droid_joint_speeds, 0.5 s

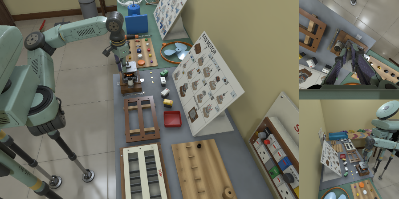R joints -105 104 71 111 70 102 139, 518 316 130, 0 0 -100, -52 85 0, 13. Torso joints 554. Base. Camera 571 -477 770, 6 66 -75, 99 -14 -4

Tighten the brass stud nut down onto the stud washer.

[-0.07, 0.15, 0.09, 0.00, -0.11, -0.14, -0.98, 0.88, -0.002, 0.000, 0.000, 0.000]
